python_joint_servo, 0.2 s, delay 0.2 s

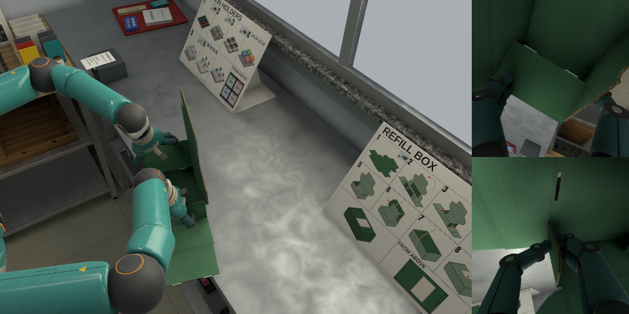R joints 113 60 -92 106 69 -60 1, 583 -111 39, 41 10 -91, 14 97 17, 0, tips 0 -5 142, 12 9 147, -12 8 147. L joints 111 43 -77 89 72 -93 77, 591 90 76, 27 20 -94, -95 -9 -30, 121, tips 0 69 145, 12 -67 147, -12 -70 146. Torso joints 387. Base. Camera 334 -738 948, 37 59 -72, 84 -54 0
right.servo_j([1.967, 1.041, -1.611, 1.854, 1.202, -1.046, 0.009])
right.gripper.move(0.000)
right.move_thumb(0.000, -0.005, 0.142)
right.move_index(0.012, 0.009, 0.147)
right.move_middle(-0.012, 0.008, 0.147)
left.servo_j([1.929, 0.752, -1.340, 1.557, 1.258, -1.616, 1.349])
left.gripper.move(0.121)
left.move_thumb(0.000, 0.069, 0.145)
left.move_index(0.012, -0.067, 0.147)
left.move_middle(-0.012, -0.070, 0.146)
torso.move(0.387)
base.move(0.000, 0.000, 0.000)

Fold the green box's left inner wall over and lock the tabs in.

right.servo_j([1.953, 1.031, -1.617, 1.837, 1.196, -1.039, 0.004])
right.move_thumb(0.000, 0.012, 0.133)
right.move_index(0.012, -0.010, 0.138)
right.move_middle(-0.012, -0.010, 0.138)
left.servo_j([1.949, 0.617, -1.412, 1.411, 1.260, -1.684, 1.253])
left.gripper.move(0.107)
left.move_thumb(0.000, 0.066, 0.146)
left.move_middle(-0.012, -0.051, 0.150)
